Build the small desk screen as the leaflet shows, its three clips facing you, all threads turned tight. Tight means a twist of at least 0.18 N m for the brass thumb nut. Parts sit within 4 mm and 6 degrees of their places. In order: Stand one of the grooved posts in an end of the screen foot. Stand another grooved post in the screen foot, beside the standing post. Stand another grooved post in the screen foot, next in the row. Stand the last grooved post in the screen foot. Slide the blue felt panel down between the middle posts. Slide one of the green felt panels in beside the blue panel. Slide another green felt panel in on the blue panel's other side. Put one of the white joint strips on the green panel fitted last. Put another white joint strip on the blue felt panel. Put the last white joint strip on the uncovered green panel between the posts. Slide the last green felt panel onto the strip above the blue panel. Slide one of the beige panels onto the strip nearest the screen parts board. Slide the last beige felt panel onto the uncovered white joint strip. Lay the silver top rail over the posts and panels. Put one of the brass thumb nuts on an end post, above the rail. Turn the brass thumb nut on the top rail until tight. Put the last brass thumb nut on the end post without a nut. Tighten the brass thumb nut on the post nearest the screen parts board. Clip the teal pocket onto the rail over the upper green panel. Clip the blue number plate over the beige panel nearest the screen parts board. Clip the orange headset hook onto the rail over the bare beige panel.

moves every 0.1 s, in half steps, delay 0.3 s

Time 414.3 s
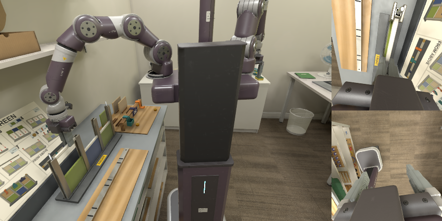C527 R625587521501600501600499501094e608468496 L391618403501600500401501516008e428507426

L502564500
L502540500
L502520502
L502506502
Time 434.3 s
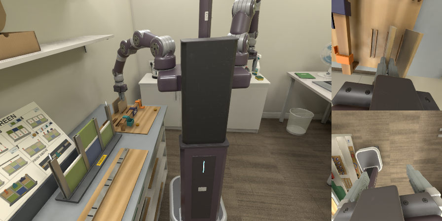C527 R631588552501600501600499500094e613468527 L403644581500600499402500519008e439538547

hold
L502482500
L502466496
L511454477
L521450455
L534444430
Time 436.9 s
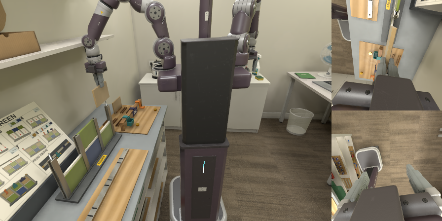C527 R631587552500600501600500500094e613468527 L406577479501600501402500518008e453470487

hold
hold
hold
hold
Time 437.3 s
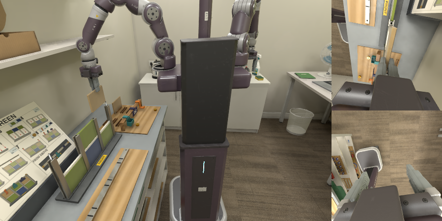C527 R630587552501600501600499500094e613468527 L403581474501600500402501518008e449474484

L500500500
L500506500
L500520502498498500500
L502530500
L502534500
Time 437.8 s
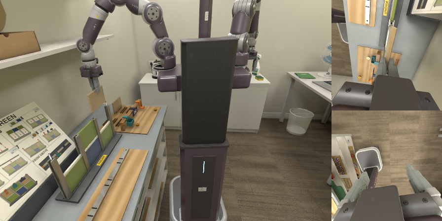C527 R631587552501600501600499500094e613468527 L403581474501600500402501518008e449474484

L500540500500500502500
L500550500
L502564500
L500580500
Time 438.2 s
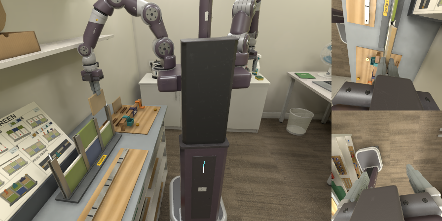C527 R631587552501600501600499500094e613468527 L403588474501600499401501517008e445478483

L502586500
L500574500
L502556500
L502534500
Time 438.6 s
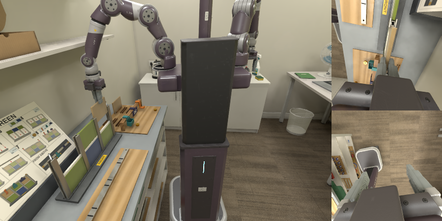C527 R631587552501600501600499500094e613468527 L403601474501600499401501517008e439485482

L504518500
L502506500
hold
hold
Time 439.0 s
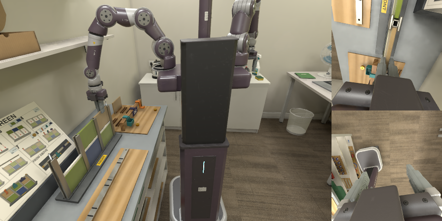C527 R630587552501600501600499500094e613468527 L402614474500600499401501517008e433495481

hold
L502504500500500500512
hold
hold
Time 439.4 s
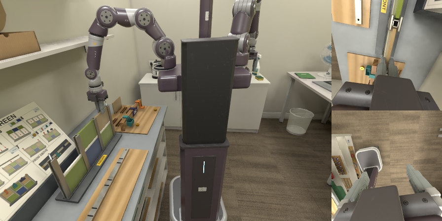C527 R631588552500600501600500500094e613468527 L402614474500600500401500517008e433495481

hold
L502488502
L502468502
L501446512
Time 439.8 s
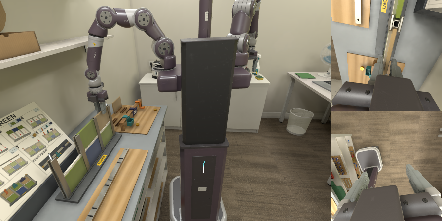C527 R630587552501600501600499500094e613468527 L402615474500600500401500517020e433495481

L498430532
L496438564502500498500
L492464597504500498500
L489492619
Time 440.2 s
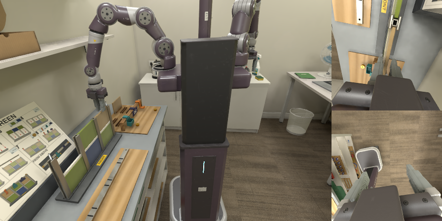C527 R630587551501600501600499500094e613468527 L402609475500600500401500517020e435491482

L485514631504502498500
L486530633506502500500
L488538633
L488542633508500500500
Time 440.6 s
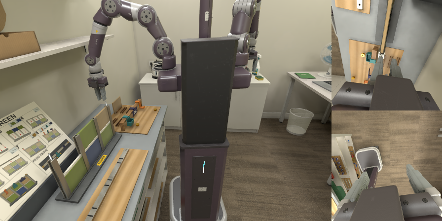C527 R631587551501600501600499500094e613468527 L401600493500600501401500517020e438485493

L488542633510502499500
L488544633512502499500
L488542635514500499500
L489542631512500499500
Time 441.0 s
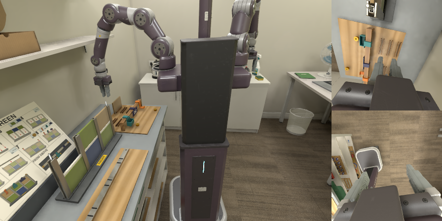C527 R630587552501600501600499500094e613468527 L397608521501600503402501518020e434493509

L489542627510500499500
L489540621510502499500
L488538613510502499500
L490538603
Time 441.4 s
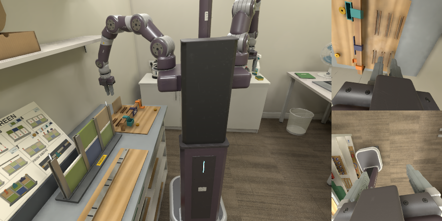C527 R630587552501600501600499500094e613468527 L394617549503599510402501518020e431505524

L493538591506500502500
L496536562506500502500
L498532532
L499522510
